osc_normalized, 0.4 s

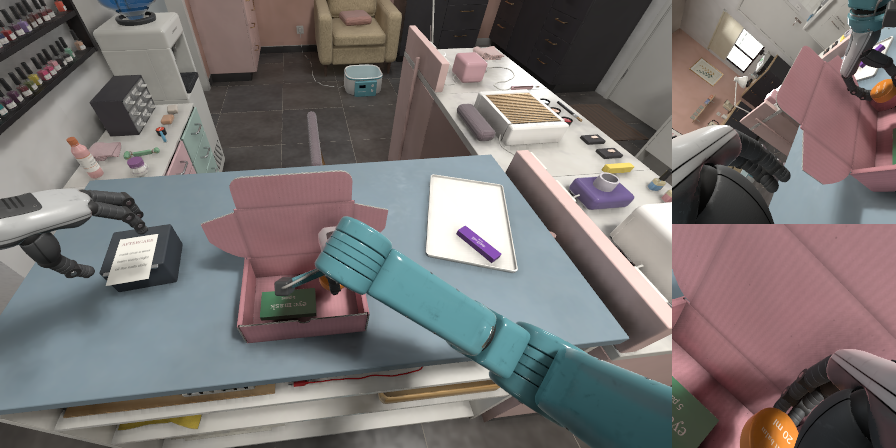R 426 -32 967, 0 -1 -100, 100 1 0, 46, tips 15 15 124, 21 76 126, 4 76 126. L 408 274 1108, 24 -9 -97, -68 69 -24, 68, tips 15 -5 124, 21 -88 126, 4 -89 125. Base. Camera 122 -8 1440, 67 -7 -74, -10 -100 0

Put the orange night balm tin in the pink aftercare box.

[-0.004, 0.002, -0.143, 0.000, 0.000, 0.000, 0.35, 0.000, 0.000, 0.000, 0.000, 0.000, 0.000, 0.000, 0.000, 0.000, 0.000, 0.000, 0.000, 0.000, 0.000, 0.000, -0.41, 0.000, 0.000, 0.000, 0.000, 0.000, 0.000, 0.000, 0.000, 0.000, 0.000, 0.000, 0.000]
